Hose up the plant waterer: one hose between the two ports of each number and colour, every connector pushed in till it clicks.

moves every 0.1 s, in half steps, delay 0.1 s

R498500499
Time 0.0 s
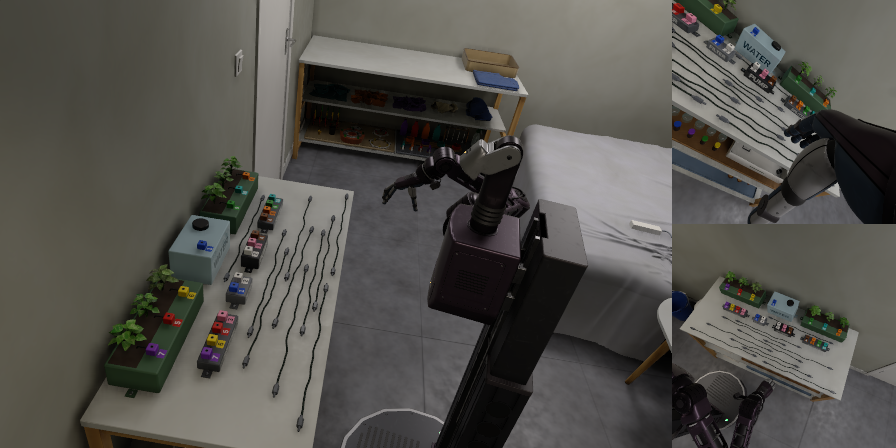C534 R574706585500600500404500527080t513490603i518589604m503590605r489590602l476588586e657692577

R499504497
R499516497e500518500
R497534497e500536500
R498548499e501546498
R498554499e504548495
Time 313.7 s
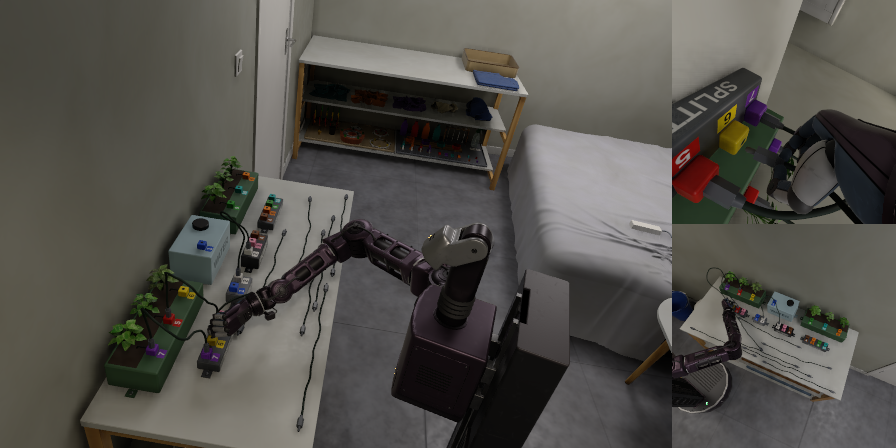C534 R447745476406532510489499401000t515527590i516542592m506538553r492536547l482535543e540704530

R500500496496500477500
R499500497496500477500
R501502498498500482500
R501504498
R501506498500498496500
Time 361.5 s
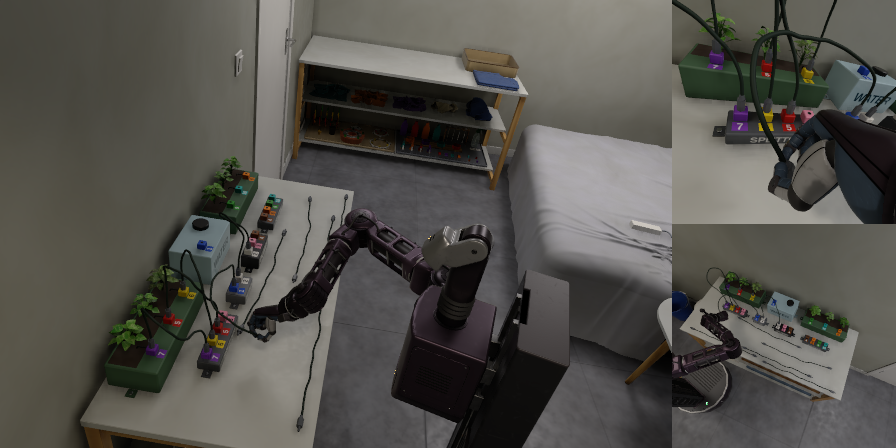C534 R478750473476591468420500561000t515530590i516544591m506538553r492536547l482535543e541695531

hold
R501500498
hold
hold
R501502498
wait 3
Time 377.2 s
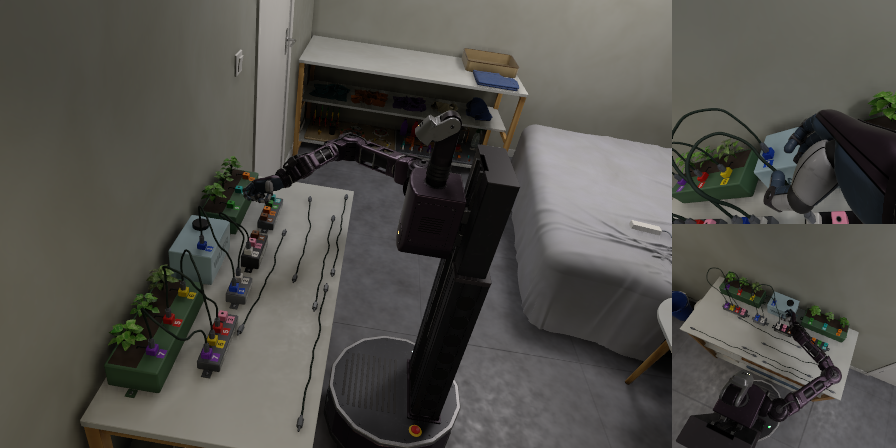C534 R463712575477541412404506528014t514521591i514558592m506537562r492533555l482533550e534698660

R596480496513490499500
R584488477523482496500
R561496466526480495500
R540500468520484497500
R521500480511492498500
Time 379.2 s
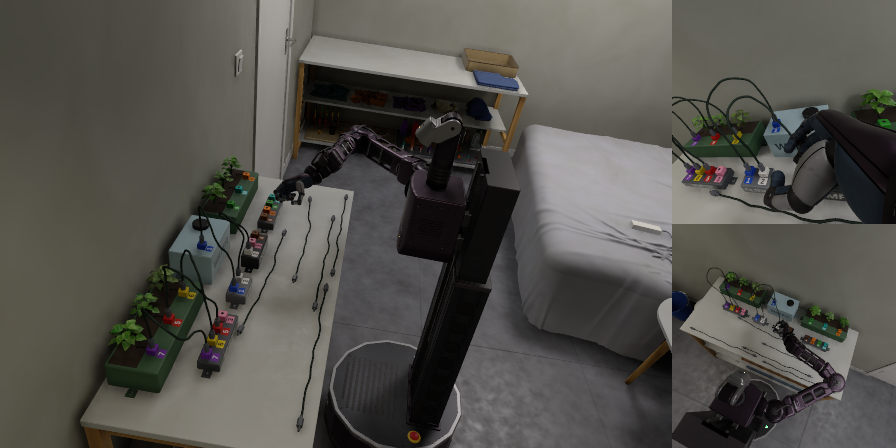C534 R486709570484556418403505522014t514521591i514558592m506537562r492533555l482533550e543691662

B495559445
B495557446
B496549453
B496535466
B498520481
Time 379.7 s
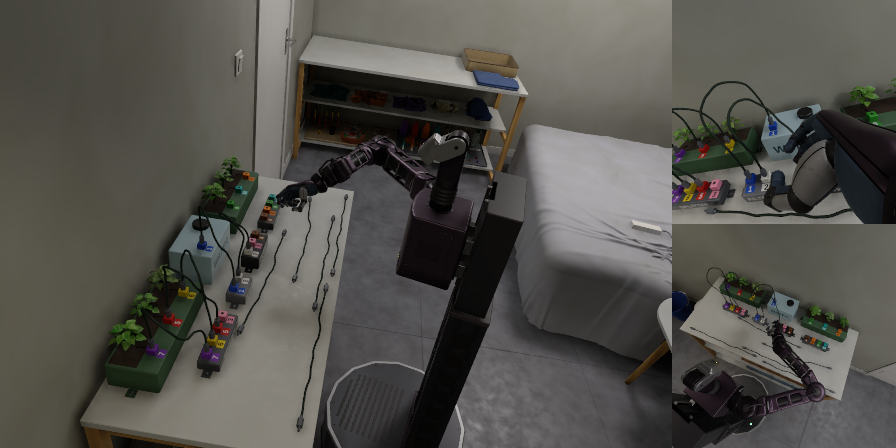C534 R487708563470556423408505540014t514521591i514558592m506537562r492533555l482533550e560691644

hold
hold
hold
hold
hold
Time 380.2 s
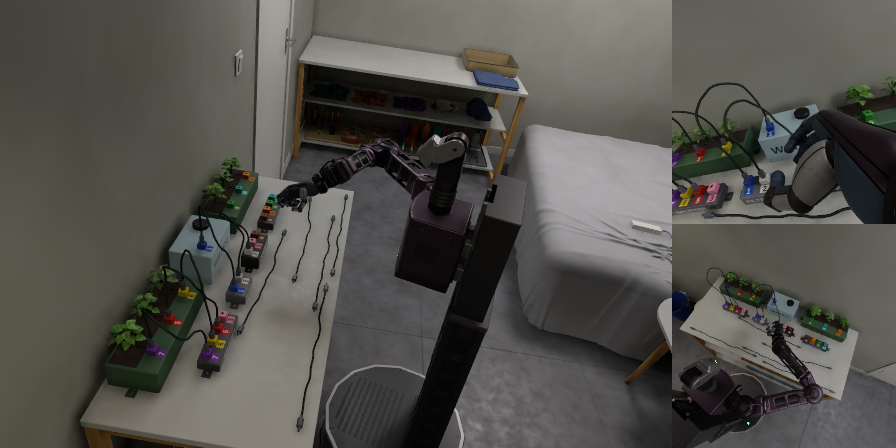C534 R487709563468556423409505542014t514521591i514558592m506537562r492533555l482533550e563691640

hold
hold
hold
R511518483507494498500
R519538467515490495500
R531562448524484492500
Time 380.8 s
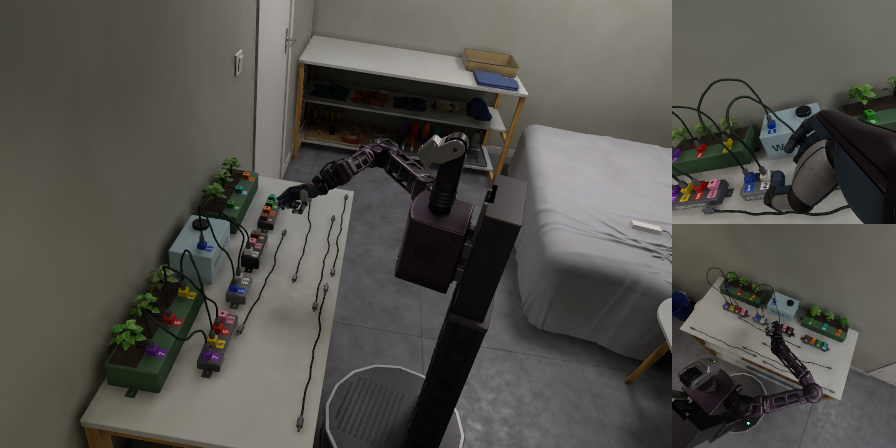C534 R488711561470558424408505539014t514521591i514558592m506537562r492533555l482533550e562691640

R537576437529478492500
R542586430533476493500
R542586430533476493500e445514459
R543586429534476496500e440514451
R544586431534478496500e438518444
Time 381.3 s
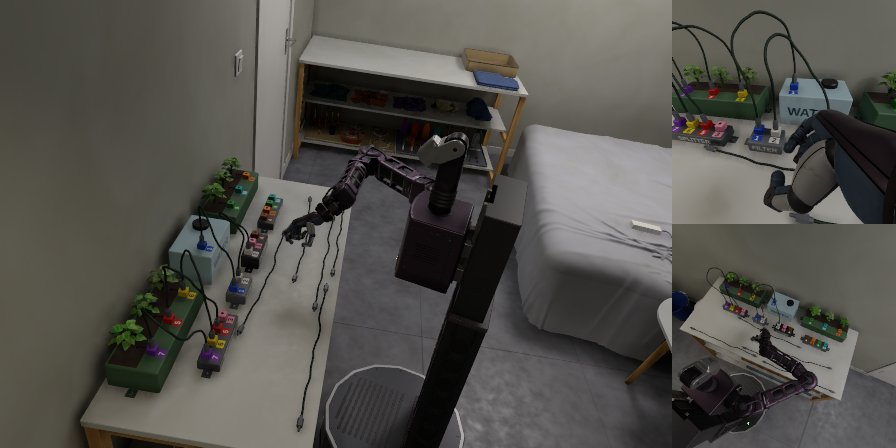C534 R498732546487578438403502523014t514521591i514558592m506537562r492533555l482533550e551695633

R549586435531480497500
R552584443526484499500
R551572457515490499500
R547558473
R537540487
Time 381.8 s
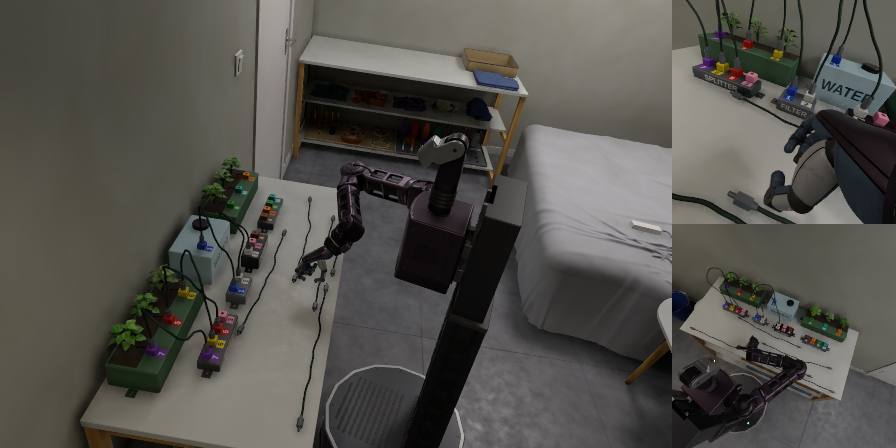C534 R511752533496589455400500509014t514521591i514558592m506537562r492533555l482533550e538704619

R528526494e502522494
R514514497
hold
hold
hold
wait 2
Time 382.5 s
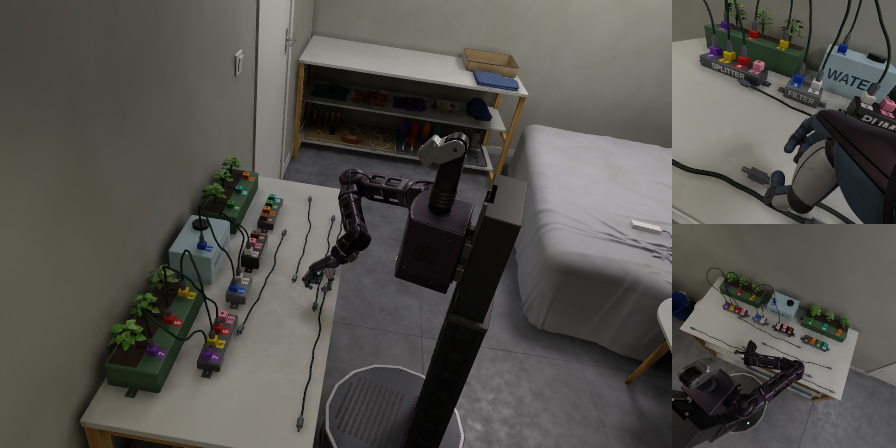C534 R515757532496589455400500509014t514521591i514558592m506537562r492533555l482533550e538710617

R500500500
hold
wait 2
R500512496500500494500
R500524494499500487500
R499530491499500480500
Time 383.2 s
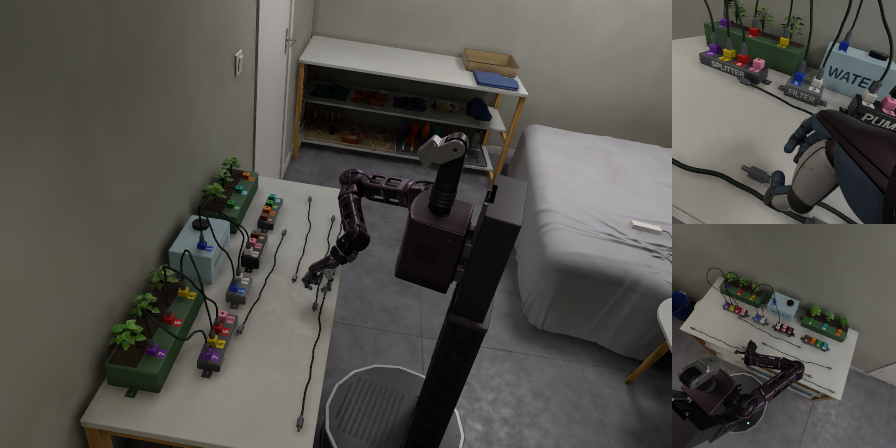C534 R515758532497589455400502509014t514521591i514558592m506537562r492533555l482533550e539711617

R500530489499500480500
R499536491499500485500
R500542494500500489500
R500538496500500494500
R501526498e501510496
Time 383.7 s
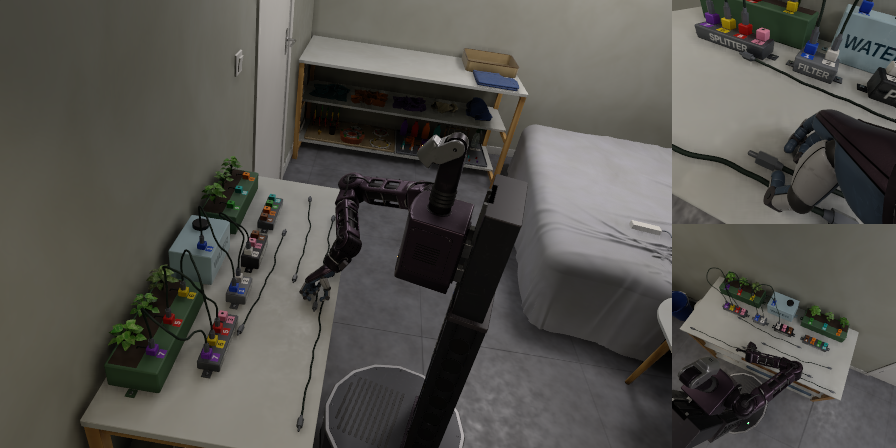C534 R516768530510588454402516509014t514521591i514558592m506537562r492533555l482533550e539714615

R501512498
hold
hold
Rt500504500i500497502
hold
Ri500497502
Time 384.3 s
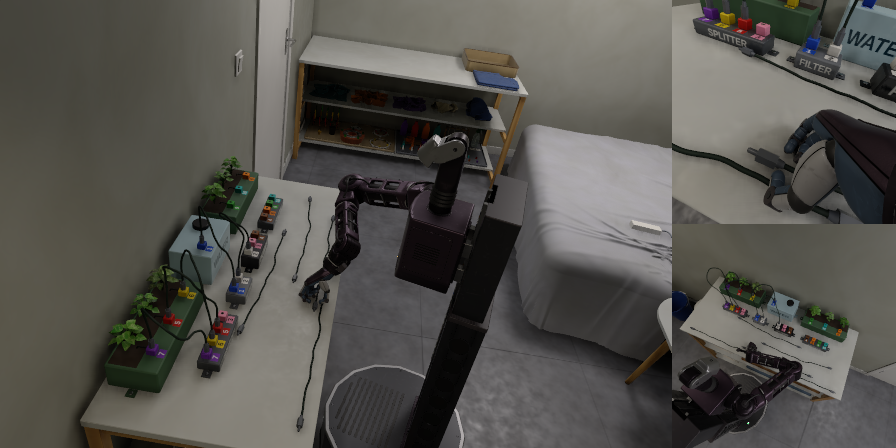C534 R515769530510588454402516509013t514522591i515557590m506537562r492533555l482533550e539715615

Rt500503500i500496501
Ri500496501
R503506497t500498500i500496501
Ri500496501
Ri500497501
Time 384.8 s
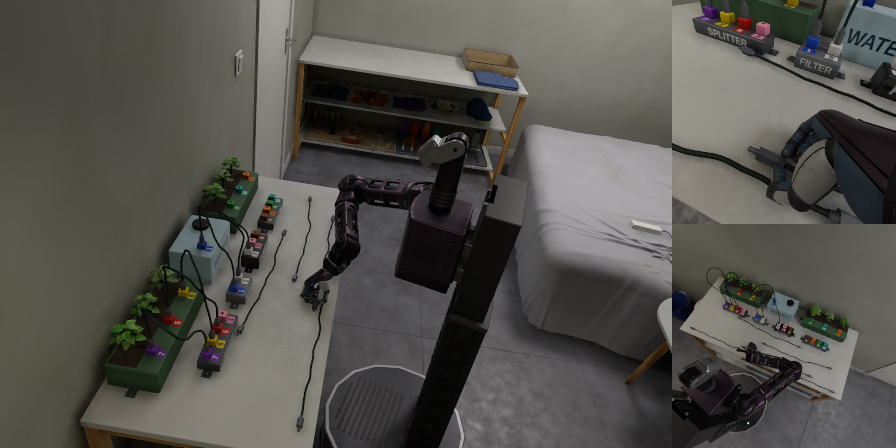C534 R515770530510588454402516509005t514526591i515549591m506537562r492533555l482533550e539715615

Rt500498500i500496501
Ri500496501
Ri500496501
Ri500496500
Ri500496500
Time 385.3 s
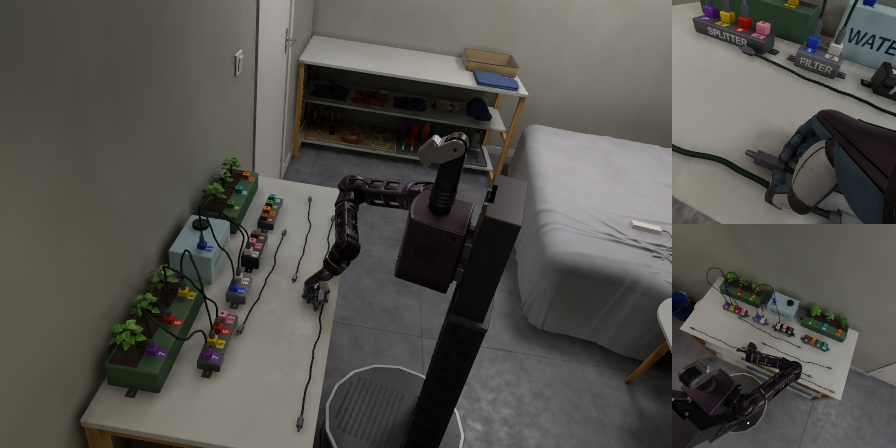C534 R515770530510588454402516509005t514523591i516543591m506537562r492533555l482533550e539715615

Rt500501499i500499500
Rt501509497i501495497m500500499r500501499l500500499
Rt502515494i503490492m500500497r500500498l500500498
Rt502519492i503486489r500500497l501500498
Rt502517492m500500497l501500498
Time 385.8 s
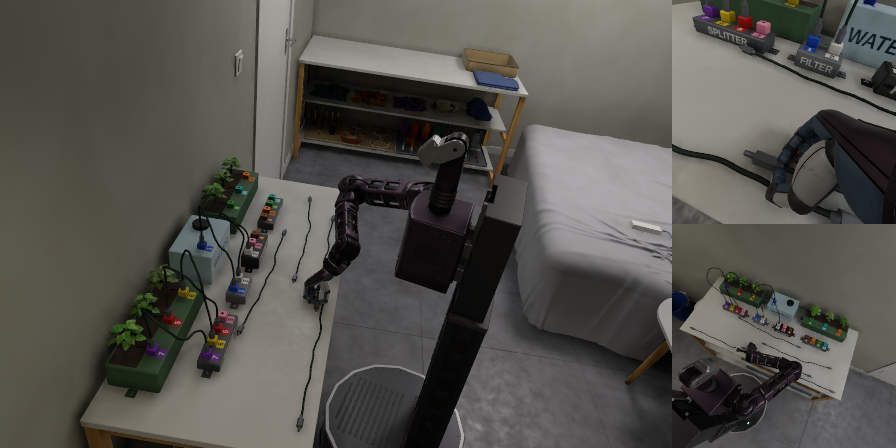C534 R515770530511588454402517509001t514525590i516541591m506537561r492534554l482533549e539716615

R500492500t502517491i503485488m500500497r500500498l501501498
R500476500t502517491r500500498
R491456512506498500500t502515492i503486489m500500497r500500498l500500498
R476440534517492500500t501511495i502490493r500500498l500500498
R462432554528488500500t501508497i502491495m500500498r500500498e490394515
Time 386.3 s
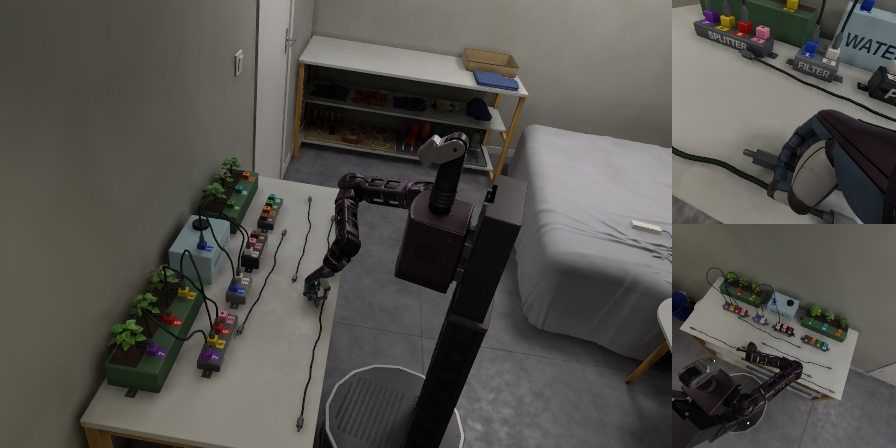C534 R515766531511589455402517509000t514527590i517541591m506537557r492534551l483533546e538712615

R453428566534484500500m500500498r500500498l500500498e496382516
R448428568538484502500t501509496m500500498r500501498l500501498e504386512
R447428570538484502500
R447428570537484504500
R447428572539484504500
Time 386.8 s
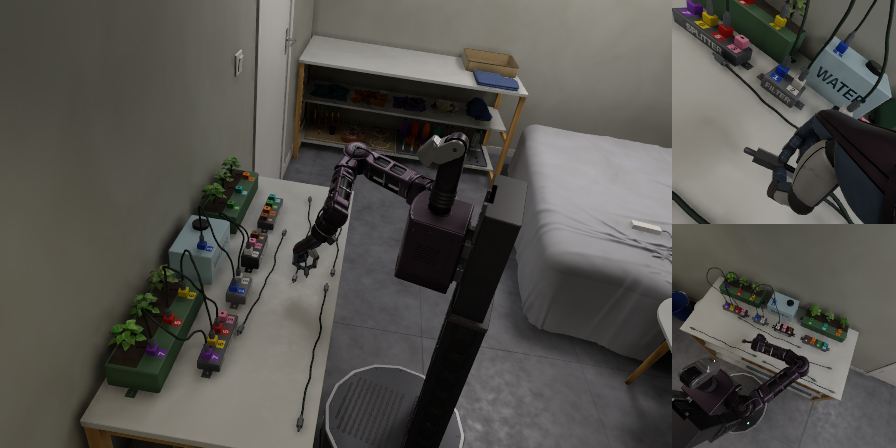C534 R503748548514598483401514501000t514526591i516541592m506537554r492534548l482534543e538686619

R446432573539484504500i502491494m500501499r499501499l500501500
R443436575538484506500t501511495i502489493
R443440576540484507500t502513494i503488492
R440444578540484507500t502515493i503487490r500501499e513456494
R438448577539484509500t502517491i503485488e509464493
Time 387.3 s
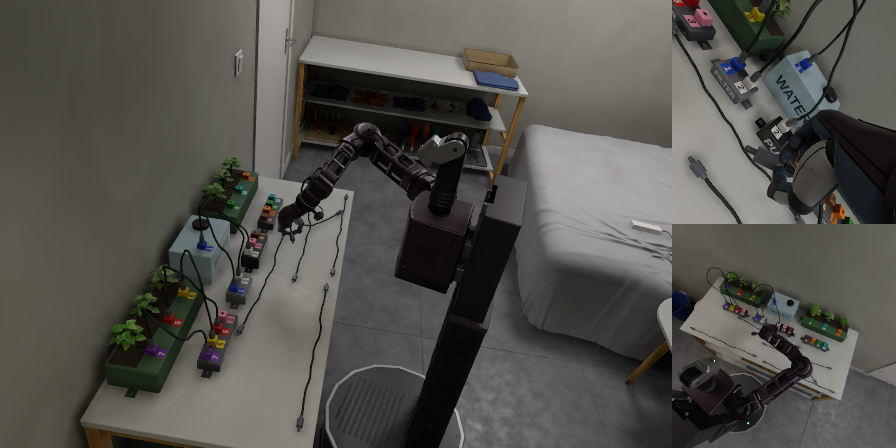C534 R490733566510598514401511492001t514526591i516541591m506538553r491535547l482535543e542670620

R437452579539486511500t503518490i504484487e508474495
R437456579537486510500t503519489e506482496
R436458582539486511500e504486495
R436460582539486511500i504484487
R438466583538486513500
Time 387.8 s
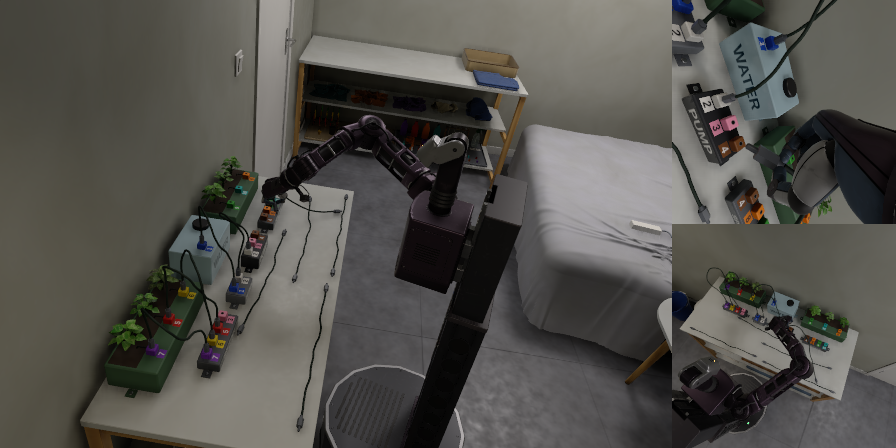C534 R474720588499589546402508483001t514526591i516541591m506538553r491536547l482535543e544663618

R438476588538486513500
R441490591537486514500
R442506595537486514500e493522506
R444516596537486516500
R446524595537488516500
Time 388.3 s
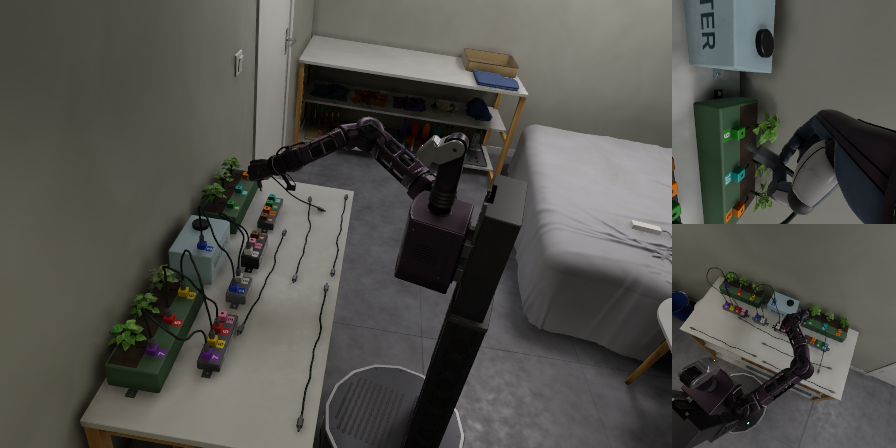C534 R456714615483566573404505473000t514526591i516541591m506538553r491536547l482535543e544666619

R448530596538488517500
R448540591538486519500
R449554583535486520500e483592506
R457560567530488516500e481598499
R469556546525492514500e482584491
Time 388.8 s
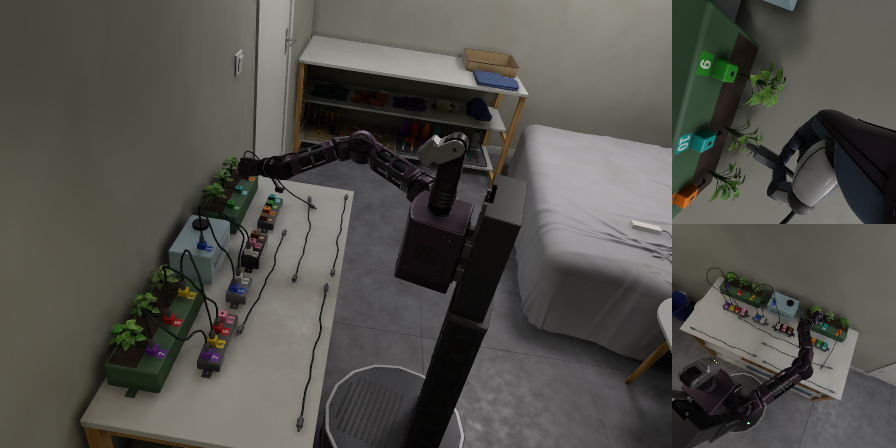C534 R443720637468540586407502464000t514526591i516541591m506538553r491536547l482535543e540681621

R479542526517494511500
R488532515512494507500
R493518506507496505500t502517491i504485488
R497508501t501512494i502489492r500501500l500500499
Rt501510496i502491494
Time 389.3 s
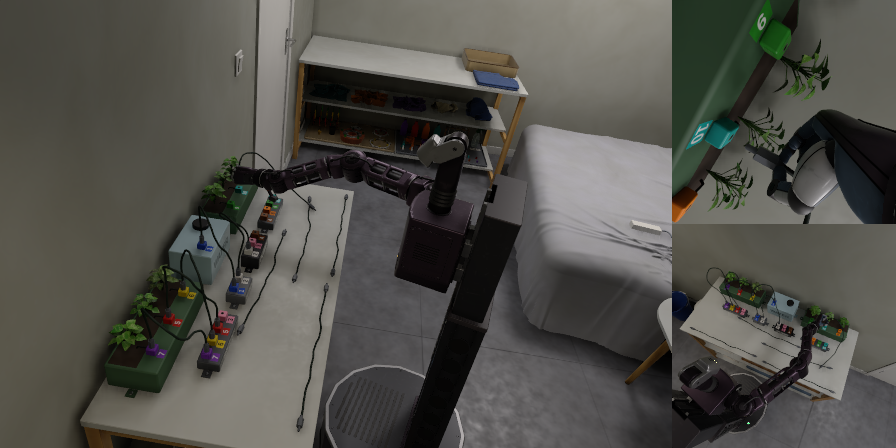C534 R436731648460521589409500459000t514526591i516541591m506538553r491536547l482535543e537696619

hold
hold
hold
hold
R503496497
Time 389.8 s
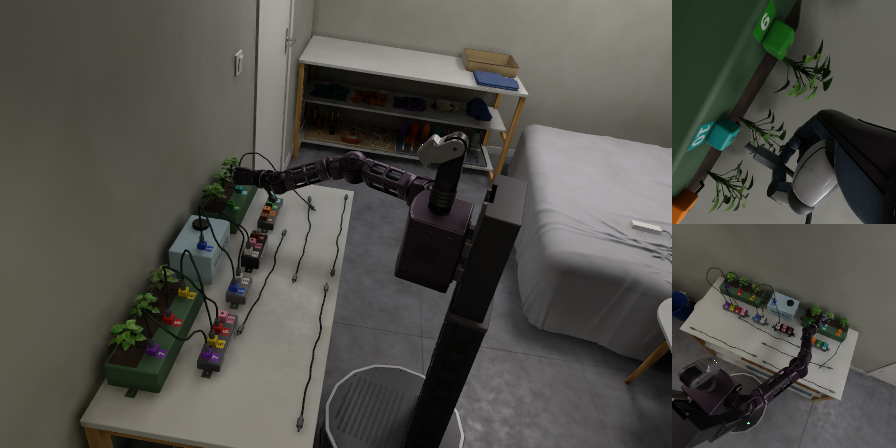C534 R436731648460521589409500459001t514526591i516541592m506538553r492537547l481535542e537696618

hold
hold
hold
R497504501502500505500
R495508507505502510500
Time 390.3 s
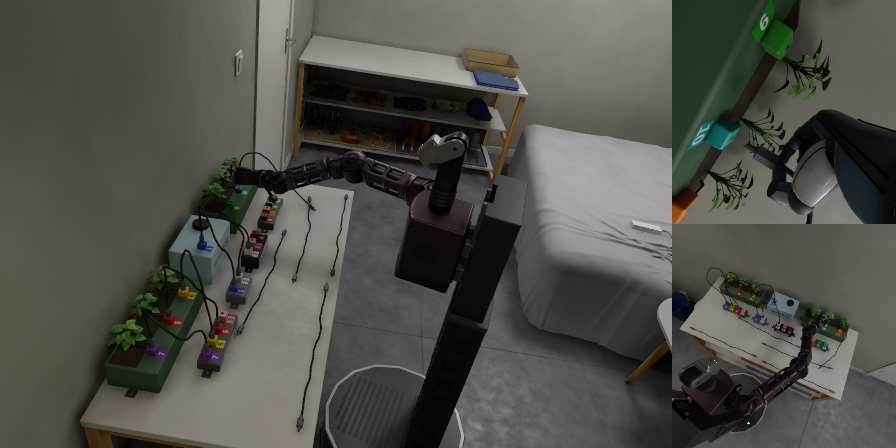C534 R436731648460521589409500459001t514526591i516541592m506538553r492537547l481535542e537696619

R495514507506502513500
R499512504505500510500
R500508500
R501500498
hold
